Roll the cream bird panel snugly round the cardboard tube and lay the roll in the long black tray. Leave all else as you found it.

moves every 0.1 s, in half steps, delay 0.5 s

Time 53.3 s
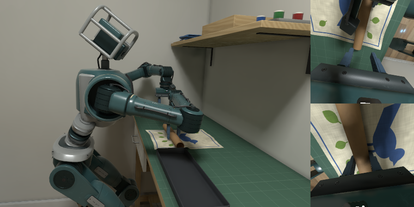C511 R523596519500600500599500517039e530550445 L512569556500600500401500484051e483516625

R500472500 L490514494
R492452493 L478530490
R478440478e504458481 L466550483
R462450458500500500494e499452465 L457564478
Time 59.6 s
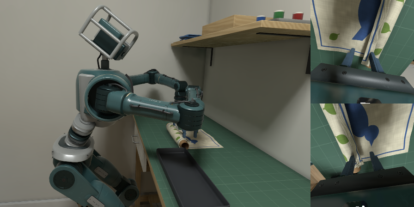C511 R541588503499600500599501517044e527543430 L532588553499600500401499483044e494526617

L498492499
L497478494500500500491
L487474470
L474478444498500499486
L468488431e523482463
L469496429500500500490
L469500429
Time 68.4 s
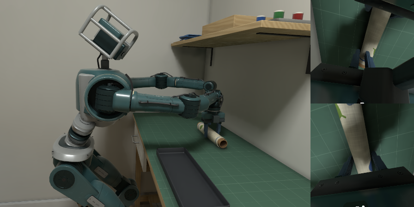C511 R574595528503600501599497517050e531542465 L574587557500600500401500483016e507530592

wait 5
L499498502
R500498500 L499482502
R500478500 L502462501e497472498
R499456497 L500442500
R495430488 L496422500
R489420475 L489414503500500500510
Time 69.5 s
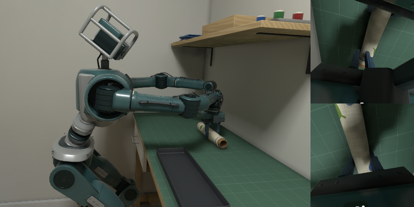C511 R574595528504600501599496517043e531542465 L574587557500600500401499483016e507530592

R477440443 L474436509
R464474413499500502500 L462468515500500500513
R459494397e493504386 L458490518
R458500396e485502388 L457498515500500500509
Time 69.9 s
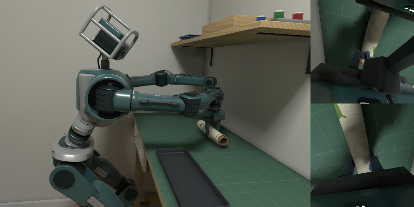C511 R574589528503600501599496517043e531538464 L574577558500600500401500483016e507523592

R456502395 L456500517
R456504395500500504500 L456500517499500502509
R456502395 L458500518e473492540
R456504395 L458500518500500500508
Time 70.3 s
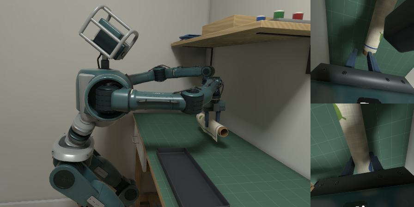C511 R568578514504600500599496517043e531536445 L568566560500600500401500483035e503519600

R458502396 L456500517
R458502396499500502500 L456500517499500502509
R458502396498500503500 L456498517
R458502396 L457498515500500500509
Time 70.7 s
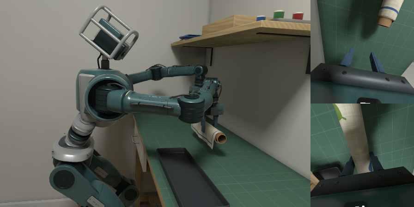C511 R559578491502600501599497517043e524537422 L558566564500600500401500483052e497518609

R458502396e416490425 L459500516
R458504396499500502500 L461500517500500500503
R458508396 L464500514
R459512397 L468500512
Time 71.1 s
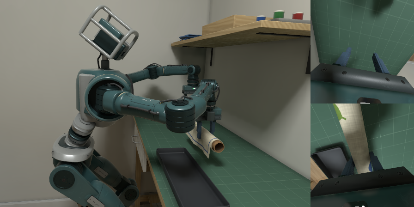C511 R551578472502600501599498517043e515538407 L550566567500600500401500483069e493518615

R461514402 L474500510
R463516410 L482500508
R471514429 L487500507
R482510451 L491500504
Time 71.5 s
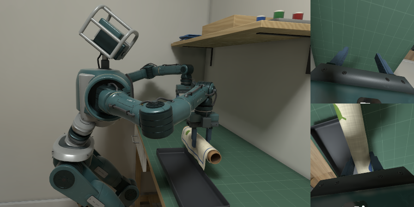C511 R542579449501600500599499517043e496537390 L541565571501600500401501483080e487518622

R490504476
hold
R500500500
hold
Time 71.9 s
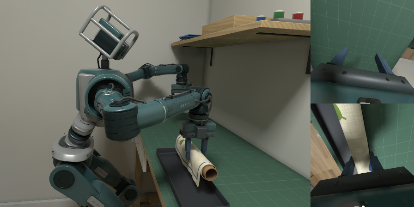C511 R532582426500600500599500517043e471535380 L535565573501600500401501483080e482519627

hold
hold
hold
hold
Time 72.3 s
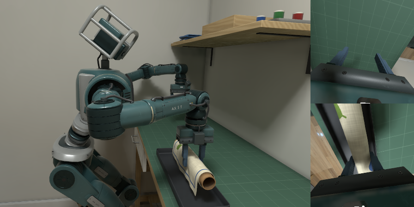C511 R530583422500600500599500517043e468534379 L534565573500600500401500483080e482519627

hold
R494518499
R488534498500498500500
R477536496
R469528494
R464524494
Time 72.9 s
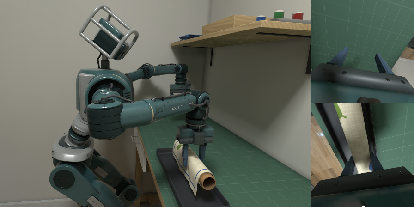C511 R530583422500600500599500517043e468534379 L535565573500600500401500483080e482519627

R467522493
R478520494
R489518499e492508498
R497510501e500510500
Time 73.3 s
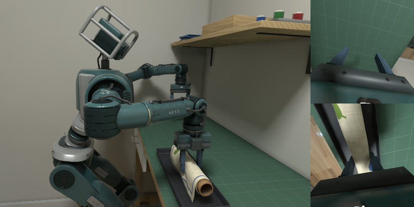C511 R527590421500600500598500518043e464534379 L535565573500600500401500483080e482519627

R497508501e502504501
Re502498501
R497508501499500502500
hold
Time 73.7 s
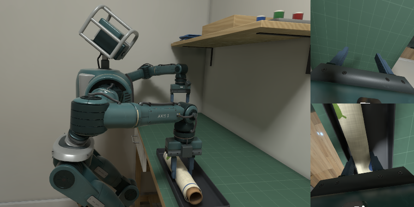C511 R521594420500600500598500518043e459532378 L534565573500600500401500483080e482519627

R497508501499500502513
R500508500
R502508501
R506502501
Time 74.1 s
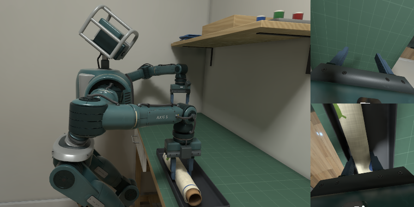C511 R521594420501600500598499518043e458533378 L534565574500600500401500483080e482519627

R506496501
R504476500
R500452500
R494428499
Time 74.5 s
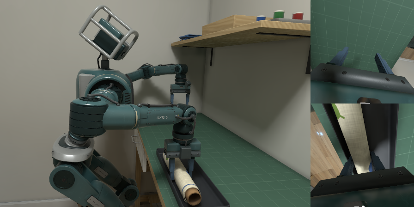C511 R521595420500600500598500518053e459533378 L534565573500600500401500483080e482519627

R485412498500500500517
R468414496
R456424493500500500524
R459444491
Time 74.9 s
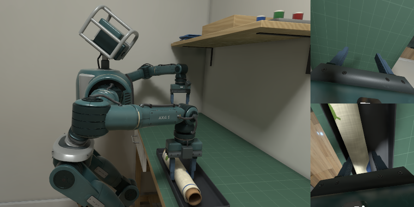C511 R522592420500600500598500518056e460533378 L535565573500600500401500483080e482519627

R471462495
R485482498
hold
hold
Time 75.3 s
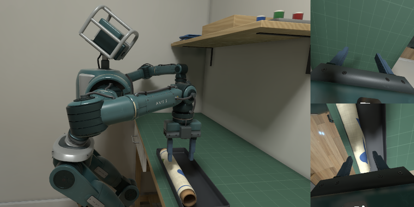C511 R517574419500600500598500517069e455533378 L535565573500600500401500483080e482519627

hold
hold
hold
hold
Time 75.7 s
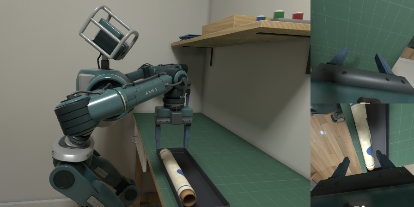C511 R512567419500600500598500517080e452533378 L534565573500600500401500483080e482519627

hold
hold
hold
hold
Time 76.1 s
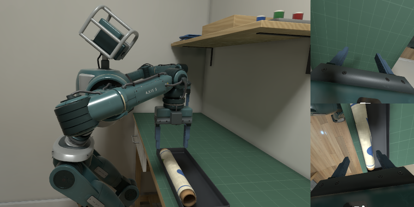C511 R512567419500600500598500517080e452533378 L535565573500600500401500483080e482519627

hold
hold
hold
hold
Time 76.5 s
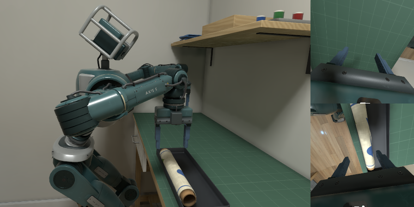C511 R512567418500600500598500517080e452533378 L535565573500600500401500483080e482519627

done
